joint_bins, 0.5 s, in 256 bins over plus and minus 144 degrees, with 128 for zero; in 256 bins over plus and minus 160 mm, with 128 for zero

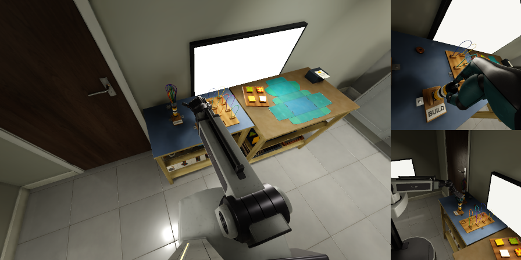R joints -13 80 27 -29 -55 54, 640 75 141, 0 0 -100, 87 -49 0, 8, tips 16 25 122, 16 64 122, 7 32 70, -8 29 64, -17 31 57. Torso joints 705. Base. Camera 24 166 892, 55 -4 -84, -8 -100 0

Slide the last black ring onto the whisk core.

128 128 128 128 128 128 29 127 116 131 127 139 130 128 128 128 128 128 129 128 128 127 128 128 128 128
